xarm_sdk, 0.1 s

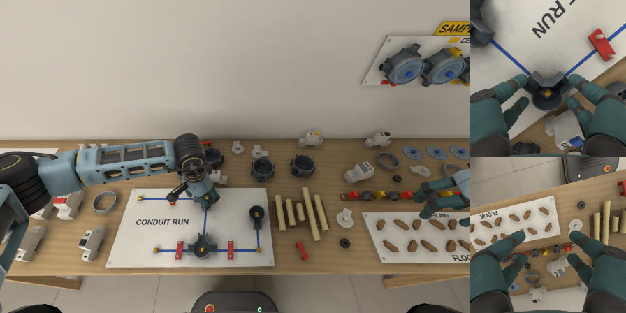R 299 -441 1071, -1 0 -100, 21 98 0, 58, tips 19 -37 131, 19 37 131, -19 37 131, -19 -37 131. L 414 103 900, 0 1 -100, 70 72 0, 53, tips 19 35 130, 19 -35 131, -19 -36 131, -19 36 131. Base. Head 0 52. Camera 128 -2 1476, 61 0 -79, 0 -100 0
right.set_servo_cartesian([298.5, -441.5, 1071.3, -179.9, -0.3, 167.8])
right.set_gripper_position(440)
right.move_thumb(18.8, -37.1, 131.1)
right.move_index(18.6, 36.9, 130.8)
right.move_middle(-18.6, 37.1, 130.8)
right.move_ring(-18.6, -37.2, 131.1)
left.set_servo_cartesian([413.7, 103.0, 900.1, 179.8, -0.4, 135.7])
left.set_gripper_position(406)
left.move_thumb(19.4, 34.9, 130.3)
left.move_index(18.6, -34.6, 130.5)
left.move_middle(-18.6, -35.6, 130.9)
left.move_ring(-18.6, 35.9, 130.9)
base.move(0.0, 0.0, 0.0)
head.move(-0.1, 52.1)

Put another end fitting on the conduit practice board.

right.set_servo_cartesian([298.4, -441.3, 1071.4, -179.9, -0.3, 167.8])
right.set_gripper_position(445)
right.move_thumb(18.8, -37.2, 131.1)
right.move_index(18.6, 37.7, 130.8)
right.move_middle(-18.6, 37.4, 130.8)
right.move_ring(-18.6, -37.6, 131.1)
left.set_servo_cartesian([420.1, 106.5, 938.1, 179.8, -0.5, 135.7])
left.set_gripper_position(421)
left.move_thumb(19.3, 35.6, 130.3)
left.move_index(18.6, -35.9, 130.5)
left.move_middle(-18.6, -36.5, 130.9)
left.move_ring(-18.6, 35.8, 130.9)
base.move(0.1, 0.1, 0.0)
